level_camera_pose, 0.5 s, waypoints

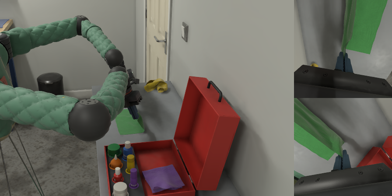R -46 736 1297, 33 94 5, 87 -29 -39, 2. L -85 737 1527, 33 94 6, -94 33 -7, 2. Base. Camera 831, 0 45 90, 100 -1 0
R488684574533594505587471461002 L479684632533594506406533493002 B500500500

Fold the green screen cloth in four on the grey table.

R481692573556583509579450465000 L471692630556582509418557494000
